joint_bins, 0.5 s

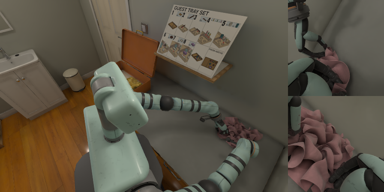R joints 52 12 -8 56 32 -68 27, 678 -165 12, 5 1 -100, 99 13 5, 10, tips 13 29 104, 18 52 105, 3 51 105. L joints 74 3 -33 20 86 -57 -52, 647 -25 12, 19 3 -98, -26 96 -3, 11, tips 13 -30 103, 18 -51 104, 4 -56 104. Torso joints 248. Base. Camera 68 -251 836, 23 66 -72, 91 -40 -7

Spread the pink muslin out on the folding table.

128 128 128 128 128 128 128 41 128 128 128 128 128 128 128 128 128 129 127 129 125 129 129 126 78 128 131 129 128 127 128 128 128 128 128 128 128 128
